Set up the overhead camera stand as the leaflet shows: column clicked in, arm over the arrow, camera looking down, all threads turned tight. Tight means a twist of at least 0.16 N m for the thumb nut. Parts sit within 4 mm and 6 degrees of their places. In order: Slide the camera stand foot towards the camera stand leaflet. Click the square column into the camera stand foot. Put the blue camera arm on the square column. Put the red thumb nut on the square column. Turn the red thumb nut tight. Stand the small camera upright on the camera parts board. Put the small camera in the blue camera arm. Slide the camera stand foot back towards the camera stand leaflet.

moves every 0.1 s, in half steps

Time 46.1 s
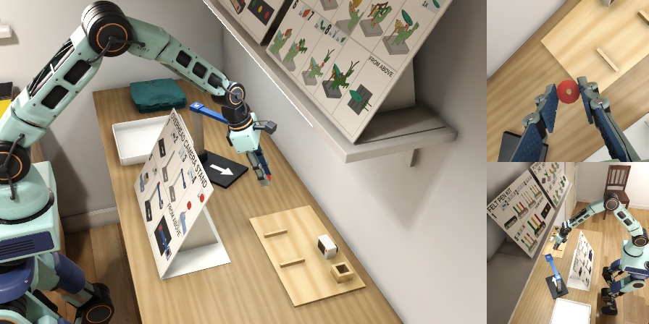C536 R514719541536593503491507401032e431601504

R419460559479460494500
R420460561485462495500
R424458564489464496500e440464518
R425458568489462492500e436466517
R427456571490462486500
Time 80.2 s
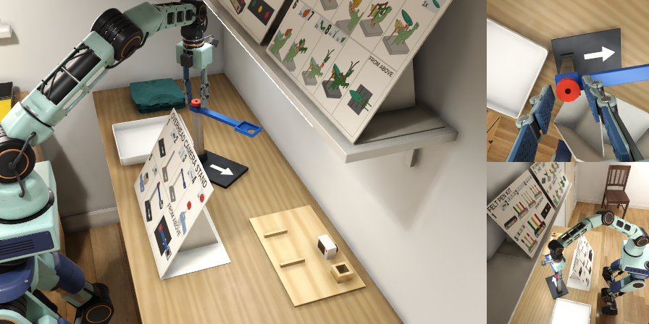C536 R464697609499600500588501452044e429614530

hold
hold
R500500500500500500484
hold
hold
hold
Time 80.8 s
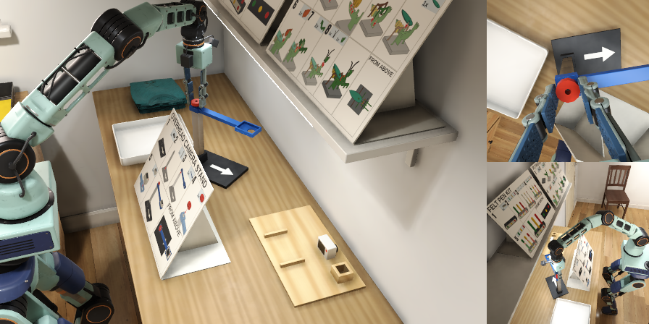C536 R464698609499600500588501452032e429615530

hold
hold
R498500500500512500495
R498500500500534500500
R500500500500562500500
R500500500500588500500
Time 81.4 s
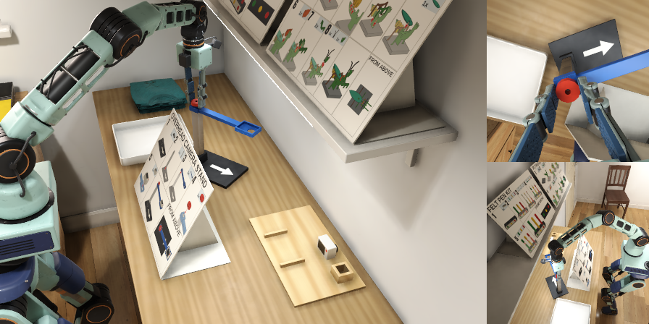C536 R464698609499600500573501431032e428614530

R500500500500606500500
R498500500500610500500
R498500500498608500500
R500500500498610500500
R500500500498612500500
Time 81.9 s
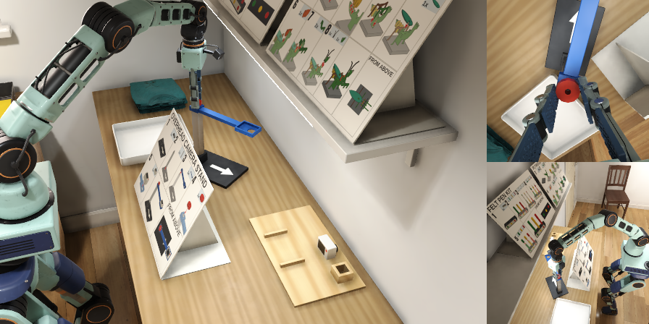C536 R464698609499600501479501402032e423611533

R498500500498610500500
R498500500498608500500
R500500500498608500500
R500500500498610502500
R500500500498610502500
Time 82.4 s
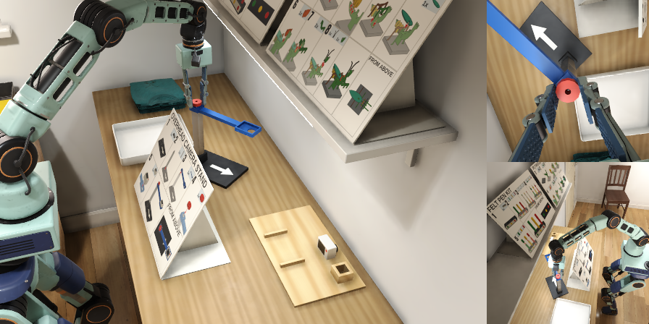C536 R464698609500600501405500468032e418610536

R498500500498610500500
R498500500500610500500
R500500500500610502500
R500500500500610502500
R500500500500610500500
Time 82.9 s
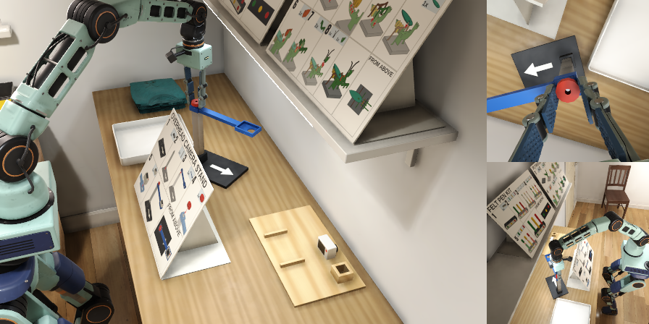C536 R464698609500600501425499566032e413609540

R500500500500610500500
R500500500500610500500
R500500500500610500500
R500498500500610500500
R500498500498612500500
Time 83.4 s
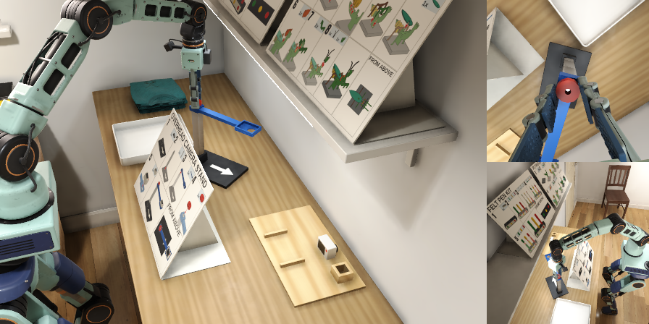C536 R464698609500600501520499598032e409609543

R500498500498610500500
R500498500500610500500
R500498500500606500500
R500498500498594500500
R500498500500582500500
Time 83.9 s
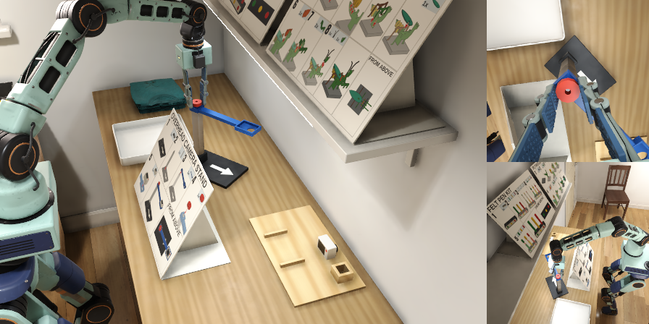C536 R464698609500600501593500537032e405611547

R500498500500574500500
R500498500500562500500
R498498500500548500500
R500498500500536502500
R500498500500526502500
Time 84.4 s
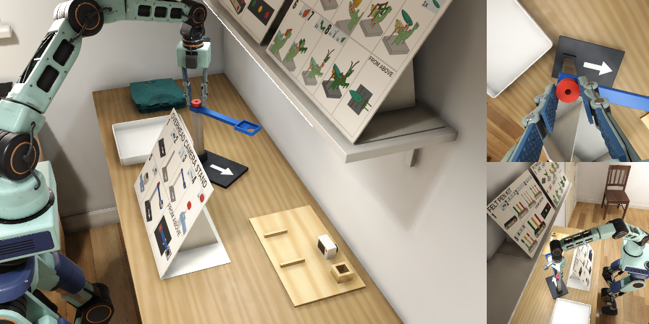C536 R464698609499600501599501487032e403612548

R500498498500518500500
hold
R498498498
hold
hold
R498498498498504500516
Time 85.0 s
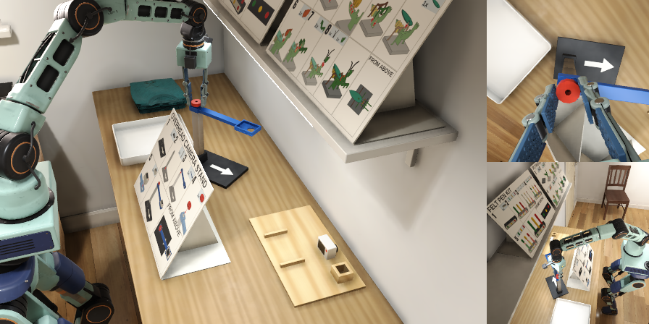C536 R464698609499600501598501480032e402612548

hold
hold
R500500500500500500500
hold
hold
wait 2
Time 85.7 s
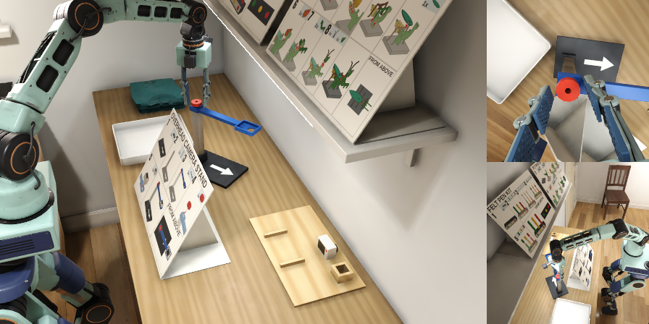C536 R464698609499600500598501478048e402612549

R496490499
R493478495500498498522
R497464481505494495500
R506460465508488491500
R525472448511480484500
